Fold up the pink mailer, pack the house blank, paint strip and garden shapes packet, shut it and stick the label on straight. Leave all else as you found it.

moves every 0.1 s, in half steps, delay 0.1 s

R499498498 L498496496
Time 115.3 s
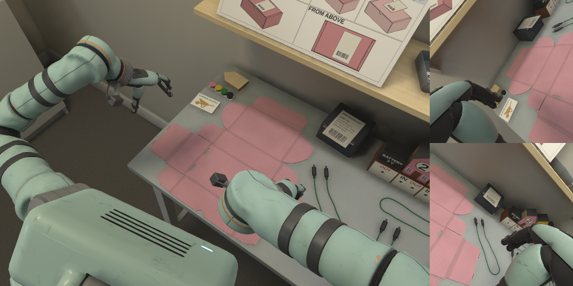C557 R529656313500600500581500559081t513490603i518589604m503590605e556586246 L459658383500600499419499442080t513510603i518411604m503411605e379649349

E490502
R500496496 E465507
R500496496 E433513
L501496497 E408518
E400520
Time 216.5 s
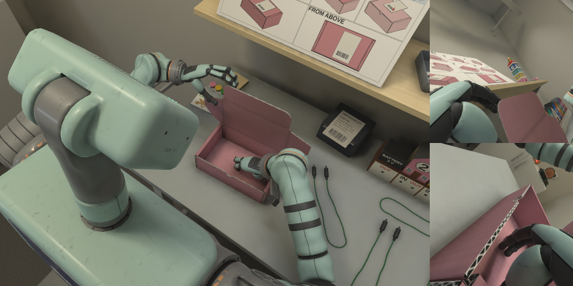C557 R524710360511597522414498551064t513501604i518578605m504578605e554689274 L505657388577553463442582496066t512500604i518422605m504421605e413693366

L521510487521500487500t501491500i500505500
L512506489527500486500t500497500i500502500
L502502489542498477500t500495500i500503500m500502500
Rt498500501 L493500488561500468500t500499500m500503500
L491506487570502466500t499494500i500503500m500502500e500508480
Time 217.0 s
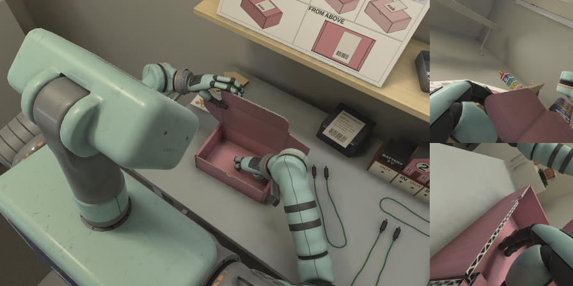C557 R524710360511597522414498551064t513501604i518578606m504578605e554689274 L508659385587547481459587527057t516495604i517426605m504425605e417697359

L493510488574504466500t498485499i500509500m500504500e490504493
Rt499500500 L496514491576504469500t496473496i501517499m500508499
L498520494580504471500t497463490i501525496m500513498
L498526494589502472500t498471490i501523495m500514497e493500500
L498526494593500472500t498482493m500511498e486502498
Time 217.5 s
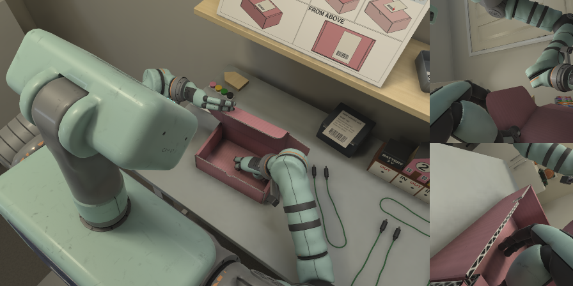C557 R524710360511597522414498551064t512501605i518578606m504578605e554689274 L506663382597523506482552583014t519467600i517442604m504438603e416697357

L499524496584496476500t496495499i501508499m500503500e493504490
Rt501500500 L499520498564494486500t494509503i501501500m500497502e482500499
L480506503518496507500t493523505i501491502m500488503e459492518
L456492507470500527500t493525504i501489501
Ri501501499 L431484514447500536500t492526502i502491501
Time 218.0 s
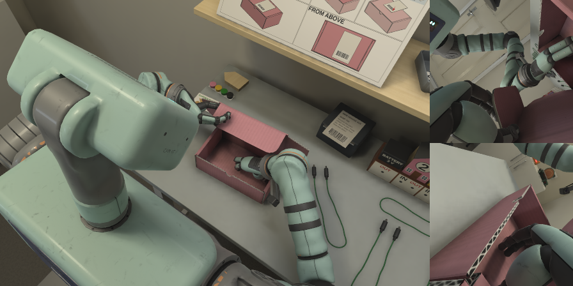C557 R524710360511597522414498551064t512502605i518578606m504578605e554689274 L501665382598516514482524595034t516480604i516433605m504434605e408696359

L422482515444500536500t494520500i502495500
L448486511463500524500t496513499i502498500
Rt502500499 L482494503t500501500i502500500
Lt502494500i501501500
Ri501502501 Lt502492501i500503500
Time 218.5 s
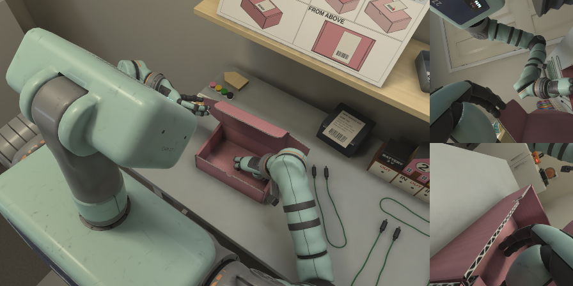C557 R524710361511597522414498551065t512500604i518578604m504578605e554689274 L490663384593536507476545586054t511496604i519428605m504431605e396691364

Rt502501500i501501501
Rt502501501 Lt501497500
L480502517487498509500t501497500i499504500m500505500
L449508545467496522500t500497500i500505500
Ri501500501 L440522566454494531500t500496500i500505500m500505500
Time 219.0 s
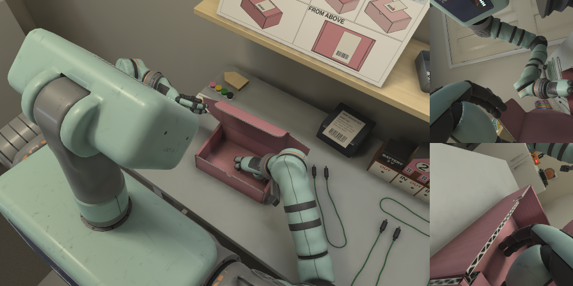C557 R524710361511597522414498551064t512501604i518578605m504578605e554689274 L485664388590544504471553580043t513489605i518433605m504435605e390688367

L455536577449492535500t500496500i500505500m500505500
L482546577448492538500t500496500i500505500m500505500
L509552570448492538500t500496500i500506500m500505500
Ri501501500 L533552558450492537500t500495500i500506500m500505500
L552546541450492537500t500495500i500506500m500505500
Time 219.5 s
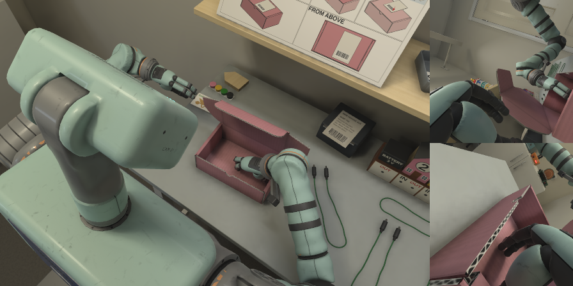C557 R524710361510597522414498551064t512501604i518577606m504578605e554689274 L481678406571568481445570545029t513484605i518442606m504442605e388678379

L563534518460496527500t500495500i500506500m500505500
Rt502501500 L564518493481506509500t500495500i500506500m500505500
Rt502501501 L556506474495512496500t500494500i500506500m500505500
L540502466498512494500t500494500i500506500m500505500
L516500464t500494500i500506500m500506500
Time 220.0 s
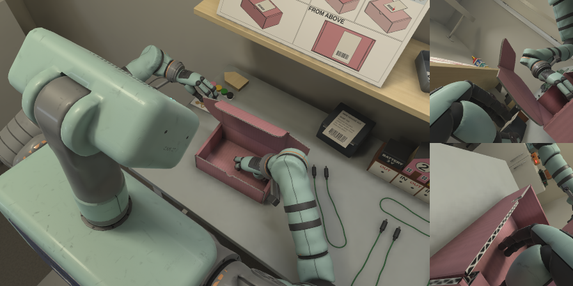C557 R524710361511597522414498551064t512501605i518578606m504578605e554689274 L496684404563568463441573534013t513476605i518450606m504449606e402678384

L490498460500494500500t500494500i500506500m500506500
L476496453500482500500t500494500i500506500m500506500
L477496448500478500500t500494499i500505499m500505499
Rt503501499 L489494444500476500500t500494499
L503492443499472498500t500494500
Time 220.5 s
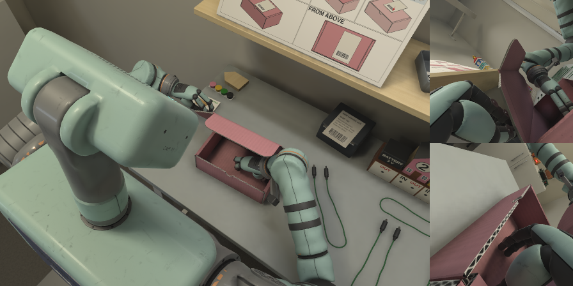C557 R524710361511597522414498551064t513501605i518577606m504578605e554689274 L492683392568569474436572525000t513469605i517460605m504457605e390684373

L518490447499470498500
L536492451500470500500t501491497i500501500m500502499
Ri499499499 L549496462500468500500t502484494i500503498m500504498
L554500473499466498500t504477490i499508496m500507497e535538460
Ri499498500 L557506483499466498500t509462478i498512491m501512494
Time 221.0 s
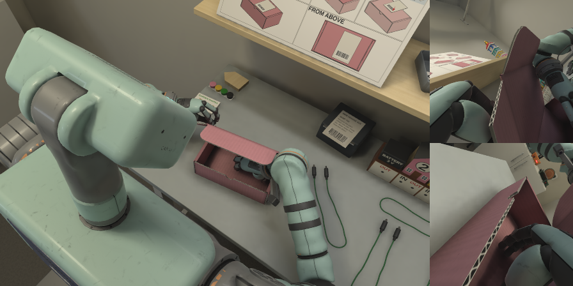C557 R524710361511597521414499551066t513500604i518580604m504578605e554688274 L500680384573568496432573505000t507467604i515476596m504459604e389690363

Rt502503501 L558512488497468500500t510465480i500505497
Ri499497501 L556514499497470500500i502499503
Ri499498501 L549504519499474498500t509478489i500501500m502511493
Ri499497501 L535500521500482500500t507483492i500499500m502510494
L523502511t507486494i500499500m502509495
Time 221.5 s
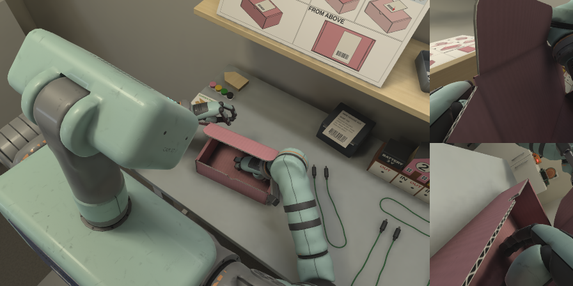C557 R524710361512597522414499551065t513499604i515576605m504578605e554689274 L511681387573568511433573489000t508460602i516471600m502456606e404698353

Rt501505501 Lt507485493i500500499
Rt501506501 Lt507484492i500501499
Ri503501501 L503502483501494502500t509473483i499509494m502514491
Rt500507500i504501501 L483502460t508476485i499507496m502514492
Ri503502501 L468500436t506483491i501502499m501511494
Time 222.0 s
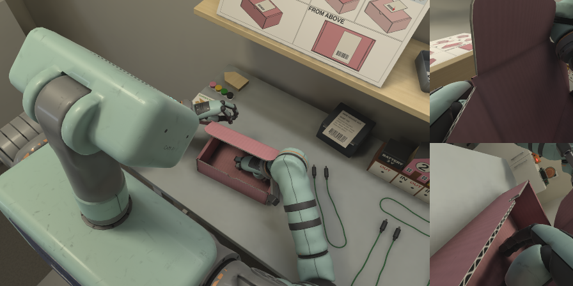C557 R524710361511597522414498551063t513501605i518576606m504578605e554689274 L509681384572568511433573488000t509458601i516472599m504455607e402699350

Rt501505500i502502500 L460498425t505491496i501497502m500509496
L467498438t504499499i502492504m501506497e479508421
Ri499497500 L486500468t504504502i502490505m503503499
Rt501496500i498494501 Lt503505502i502491504
Rt501493500i498493501 Lt503503502
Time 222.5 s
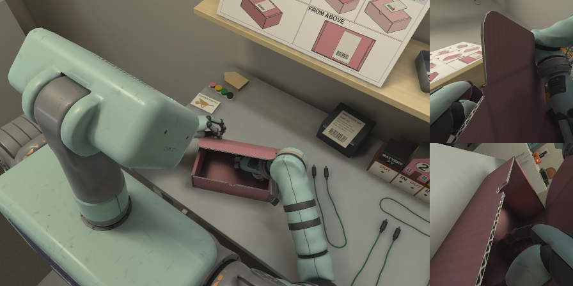C557 R524710361512597521414499551058t513510604i520583605m504578605e554688275 L502680373572568512433573488000t509460602i518463604m503455607e396700339

Rt501491500i498492501 Lt503503501
Rt500490500i498491501
Rt501491500i498491501 Lt502503501m500503499
Rt501491500i499490501 Lt502502501i501497501
hold
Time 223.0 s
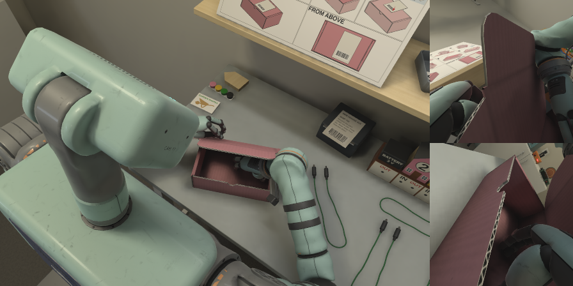C557 R524710361512597521414499551064t512502604i517579605m504578605e554689275 L502680373572568512433573488000t509461602i518463604m503455607e396700338

Rt502494500i500491501 L500498500500500500500i502496501
Lt502503501
hold
Rt502499500i501494501
Rt502500500i502495501 L500498500500500500500
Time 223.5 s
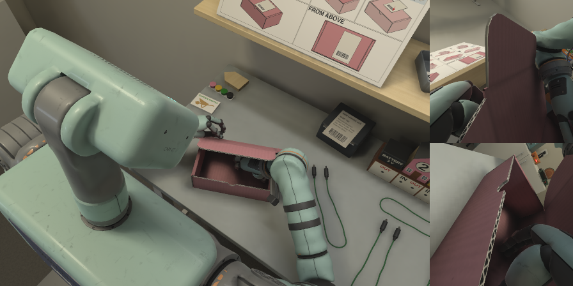C557 R524710361511597522414498551067t512497605i516576605m504578605e554689274 L502680373573568512433573488000t509461603i519464603m503456607e396700339

Rt502501500
Rt502502500i502496501
Ri503496501
Rt502503500
R499494491t502504500i503496501 Lt501505501i502493502m500499499
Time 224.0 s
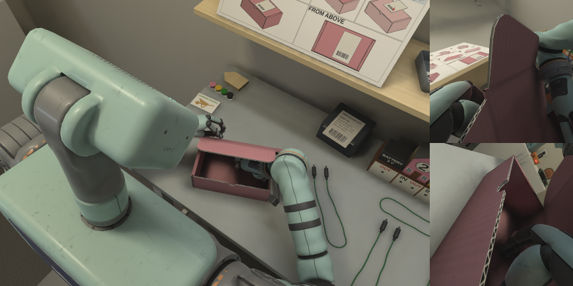C557 R524710361511597522414498551067t513498604i516576606m504578605e554689274 L502679373573568511433574488000t509462603i519464603m503456607e396700339

R495460479i504496501 Lt501518503i504482505m499486502
R494432475t500502500i502498500 Lt500532502i503465504m498469502
R498432477i500503499 Lt501533500i501463501m500470499
R502440479t499500500i498504499e528474507 L507514482501490512500t502527498i499477499m501481497
R505442479i498504499e526474506 L523538461498476531500t503519497i498488497m502492497e559516422
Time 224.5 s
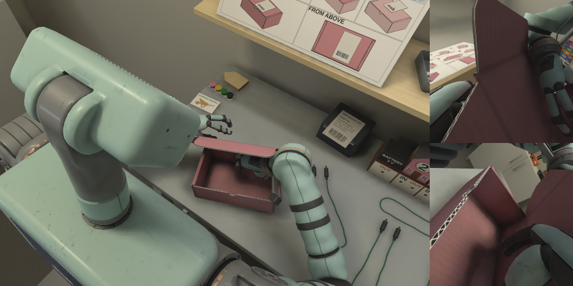C557 R524696356513597521414500551063t514501604i519575606m504578605e562683275 L502681372570570514431571486054t510495604i521430609m502425607e398701336

R505456484 L527538458495474531500t504513498i498492497e542510462
Ri500501500 L513518478499486516500t503505499i498495497e493496548
L502502496t501497501i499497498e463484606
R495498504 L497498502t500494501e461470623
L497498500t500493502i499500500m500501500e468458622
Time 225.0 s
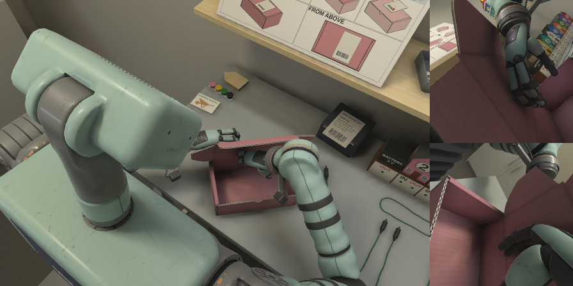C557 R525690354512597521414500551064t513501604i518577605m504577605e565680275 L506687367557580520424560477067t513502604i519423605m503423606e398698348

Lm500501499e479448620
Rm499500500 L499496496e488440615
Le497434608
L500498497497502500500e508428603
L500498497e518422596
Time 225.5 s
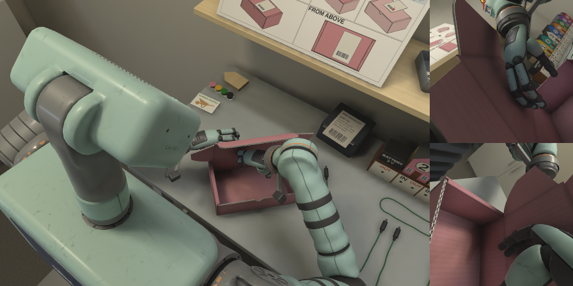C557 R524690354512597521414500551064t513501604i518577605m503577605e565680275 L505687367557580520424560477062t513498605i518423605m503424605e395682378

Le527418587
Rm501500500 Le532414578
L499498496e539412570
R500496497t499503500i500499500m500499500 Le546414560
R529476489502496513500t499506500i500495500m500495500 L510514490497490512500e568462532
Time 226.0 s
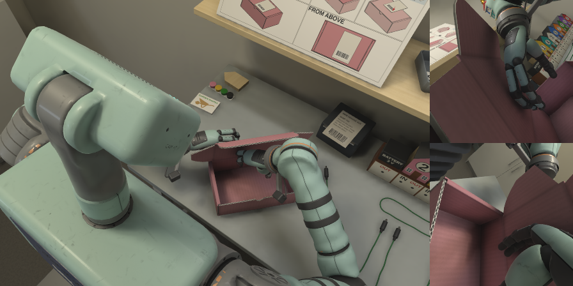C557 R524690354512597521414500551063t513502604i518577605m504577605e565680275 L505686367557580520424561477062t513498605i518423605m503424605e404659398

R571450478504488529500t500506500 L527536480494476532500e595528495
R597448481504484539500t500506500i500495500m500495500 L538546474493468545500e607562466
R608460493506484542500t500505500i500495500m500495500 L539548479493468548500t500500499
R607476511508486541500t500505500i500495500m500495500e515482507 L536546488493468548500
R600488528508486541500t500505500i500495500m500495500e510484540 L535542497494466546500
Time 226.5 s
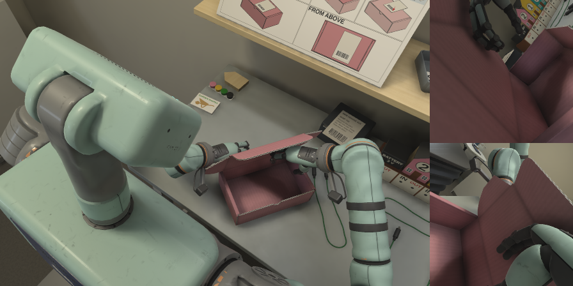C557 R548680352476594524414467539047t513510604i518569605m504570605e572673269 L513699363517595525417528452061t513498604i518423605m503424605e430672390

R584500547505484541500t500504500i500495500m500495500 L533540501494466546500
R570510562505484541500t500504500i500495500m500495500 L531536505493466545500
R545514571506486538500t500504500i500495500m500495500 L520536503495478531500
R520514575506488535500t500504500i500495500m500495500e471458630 L506538498499492513500
R486510565504488526500t500504500i500495500m500495500e457464621 L497528500501498502500
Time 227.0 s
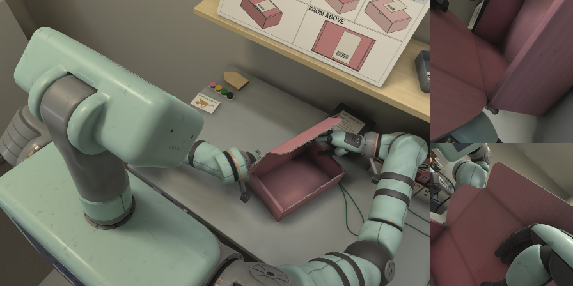C557 R565682369438575523429434525033t513516604i518562605m504562605e570664295 L519711364481596521426500433062t513498604i518423605m503424605e446681375

R450508544503486515500t500504500i500495500m500495500e457486581 L493512500
R439506522500486507500t500504500i500495500m500495500 L494510502
R448504506501486504500t500504500i500495500m500496500 Lt500501501
R462500488t500504500i500495500m500496500 Li501502500
R478498467500506500500t500504500i500495500m500496500 Li501502500
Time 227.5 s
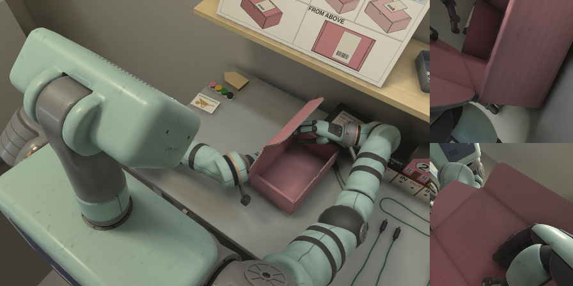C557 R552684373429568517434427515021t513521604i518554605m504555605e563666304 L519711364482596521426501433062t512498604i517423605m503424605e446681375

R483496450500518500500t500504500i500495500m500496500
R477494445500522500500t500504500i500495500m500495500
R466494453498524501500t500504500i500494500m500495500
R454492464500528503500t500504500i500494500m500495500 Lt501499500i502502501
R447490479501530502500t500504500i500494500m500495500
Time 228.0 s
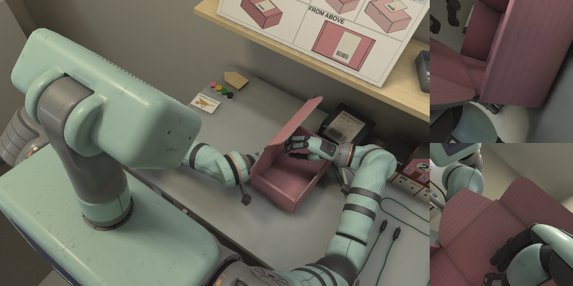C557 R545683361434568531438427530008t513527604i518547606m504548605e558685280 L519711364482596521426501432062t512498605i517423605m503424605e446681375

R445490493500530500500t500504500i500495499m500495500
R447492509498532501500t500505500m500495500 Li502503501
R452496523501534502500t500505500
R460498530501534502500t500505500
R470498530500534500500t500505500e445522493
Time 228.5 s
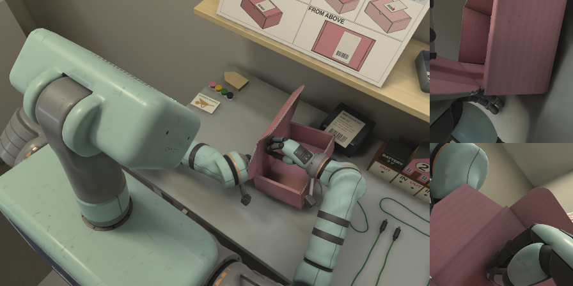C557 R532682364447568550451427547000t513532605i518541605m504541605e541696273 L519711364482596521426501432062t512498605i518423605m503424605e446681375

R480498534500530500500t500504498i500499500e468512496 Lt501499500
R487498544500522500500t500505498i500498500m500499499e489504508
R492498540500514500500t501506498e498500514 Li501504500
R495500524e499500508
R497502510500502500500e498500501
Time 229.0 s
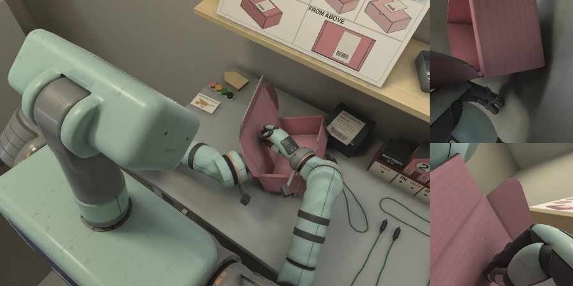C557 R530681373457568559460427556000t512532605i518538604m504541604e538697274 L519711364483596521426501432062t513498604i518422605m503424605e445680375

Rt501506498i500502500
R492502486 Li501505500
R488500457
R485498432 Li501505501
R484496420 Li501505501
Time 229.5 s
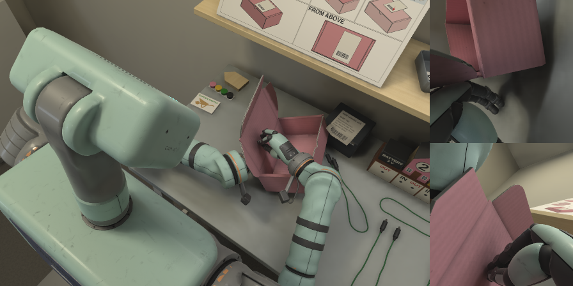C557 R528681365458568560461427556000t511532605i517539604m504541604e537698265 L519711364482596521426501432063t513499604i518423605m503424605e446680375

R484496435i501501500e486506443
R492498469t501505498 Li501505501
R496500495500498500500i501502500
hold
R498500501
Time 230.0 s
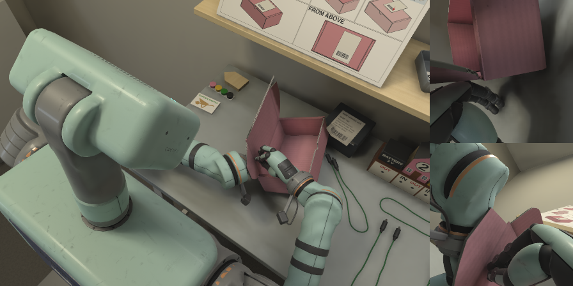C557 R527681356457568560461427555000t511532604i518539604m504541604e535699258 L519711364482596521426501433063t513499604i518423605m503424605e446680375

Lt501498501
R502498499 L493506500
R508496497t501504499 L488496501
R515496494 L481486504t501500500i500504501e489500505
R520494490 L467474509t500496500i499503500m500502500e477502509
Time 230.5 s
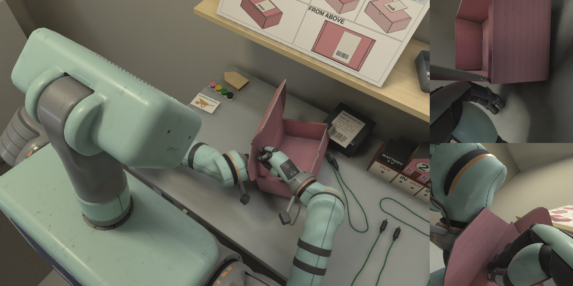C557 R529681356457568559461427556000t511532604i518539604m504541604e536699257 L518710364482596521426500433059t513497605i519427606m503424605e444681376

R525492487 L453468514498506497500t500490500i499504500m500504500e458500523
R528492487 L443462520497522485500t499501499i500497499m500499500e426476561
R531494488 L434458526496534478500e399450586
R531494488 L428456528495540476500
R531492488 L435458530492540476500i500498500m500499500
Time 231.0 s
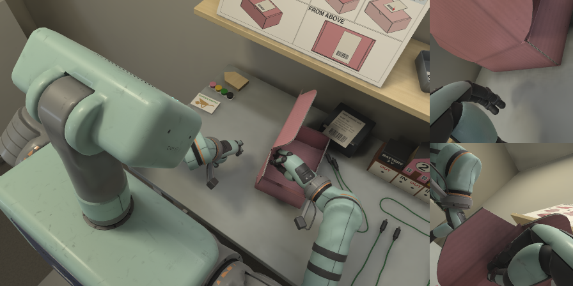C557 R537679352457568559461427555000t512532604i518539604m504541604e542697254 L503700370500598520414510450060t513497604i518424605m503423605e422673391

R535492487 L448460538492540476500
R540496490497496492500t501503499i501503501m500501501 L457464543494542475500
R545500494491486477500t500495500i501511502m499509501 L455468543496542474500
R549504496484478465500t500485500i502521502m500517501 L444468539496542474500
R550504498480476460500t500481500i501521501m500519501 L433470524494542475500
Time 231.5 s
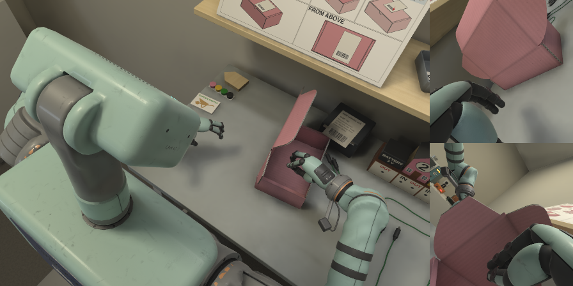C557 R548679350461575553448435555001t512530604i519543606m503545605e551692254 L491692379526596510406527481061t513498604i518423605m503423605e392653398

R549506499480476460500i500518499m500514500e571444530 L429470515494542475500
R546512499482476459500t501492500i499511499m500509500 L436472517494542475500
R543518501482476459500 L444472529493540473500
R541522502482476459500i499502499 L448468538492540471500e499402498
R540522503480476460500 L447468539493540473500e498446494
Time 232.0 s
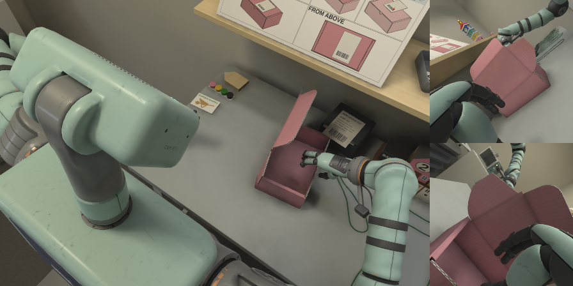C557 R563685350488595530415474546039t512513604i519565606m503564606e572674264 L474683386551585488417553517061t513498604i518423605m503423605e372618392

R538522502480476460500t500501500i499499500 L443474534493542478500e500478497
R530518500484480465500 L451478528496536481500
R514508499493490480500 L473488514497520490500
L494496502498506497500
R500498497500500500500
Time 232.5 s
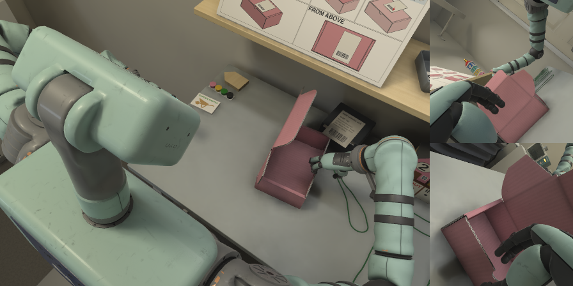C557 R570689351507598520406500535038t512514604i518564606m503564606e576668269 L465678392558576472431564533061t513498604i518423605m503423605e372616392

hold
L499498498
R492502499500506500500t500501500i500499500
R476510501500518500500
R468520501500522500500
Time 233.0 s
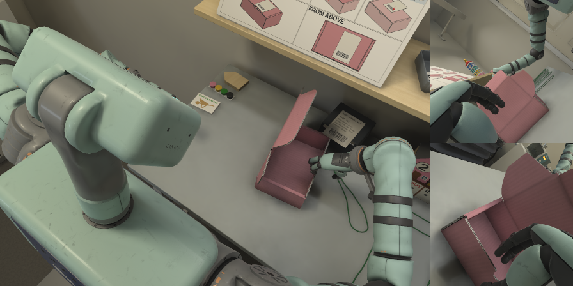C557 R568691351509598519409500540037t513514604i518564606m503564606e575669268 L465678392558576472431564533061t513498604i518423605m503423605e372616392

R474532499500514500500
R484532499e485516493
R493516500e518476487
Re545436480
Re550420481
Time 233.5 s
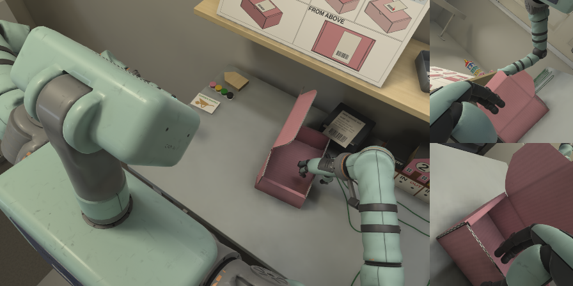C557 R564697351510598518411501546037t513514604i518563606m503564606e577666264 L465678392558576472431564533061t513498604i518423605m503423605e372616392

Re543416488
Re536416496
Re531418502
R500498497e525422507
Re519424513
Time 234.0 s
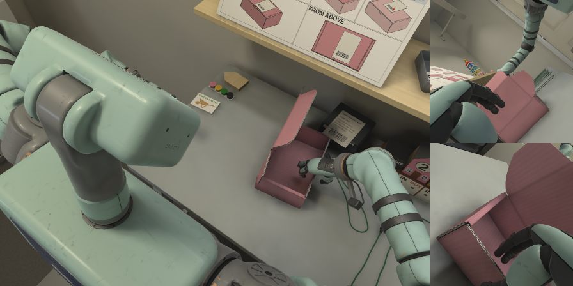C557 R564697351510598518411501546037t513514604i518563606m503564606e587644263 L465678392558576472431564533061t513498604i518423605m503423605e372616392

Re513430515
Re509434519
Re505434521
Re502440523
R499502498500500500500t500504500i500495500m500495500e501454524
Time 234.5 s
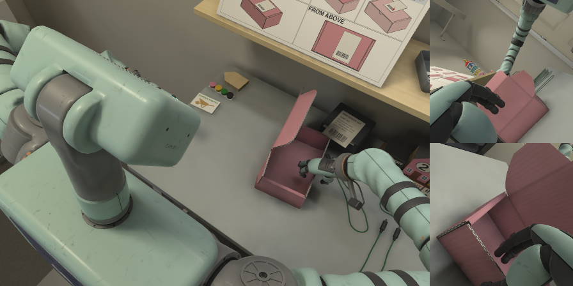C557 R564697351510598518411500546037t513514604i518563606m503564606e589625268 L465678392558576472431564533061t513498604i518423605m503423605e372615392

R500514497t500505500i500494500m500494500
R500524497i500493500m500494500
R499518498t500504500i500493500m500494500
R498508497t500504500i500493500m500494500
Rt500504500i500493500m500494500
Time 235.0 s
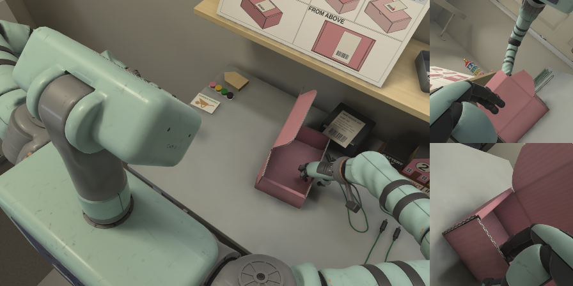C557 R564701351510598518411500546021t513520605i518554606m503555606e589625270 L465678392558577472431564533061t513498604i518423605m503423605e372616392

Rt500505500i500493499m500494499
Rt500505500i500493499m500494499
Rt500505500i500494500m500494500
Rt500505500i500495500m500495500
Rt500505500i500496500m500495500
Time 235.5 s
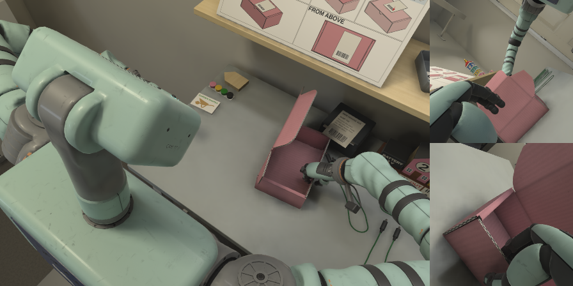C557 R564701351510598518411500546006t513527605i518545606m503546605e589625270 L465678392558576472431564533061t513498604i518423605m503423605e372616392

R489496498t500505500m500495500
R478498497500502500500t500505500
R468498494500512500500t500507498i499494498m500499499
R461498491500522500500t502517493i499488495m500496497
R453498490500528500500t504525487i498483491m501493495
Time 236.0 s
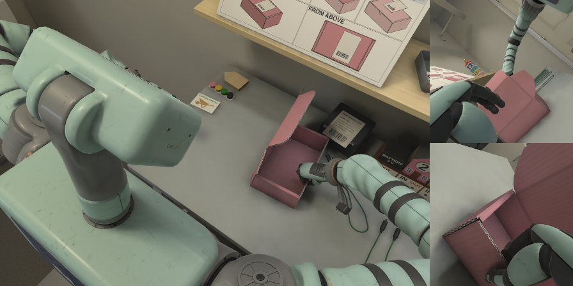C557 R558702350512598517416501554000t512531605i518542605m503543605e589622271 L465678392558577472431564533061t513498604i518423605m503423605e372616392

R449498491500530500500t504525487i498483491
R445498489500530500500t503527488i496482491m501491496e497480517
R443496490500532500500t503526488
R441498494500536500500
R440498496500540500500m498491495
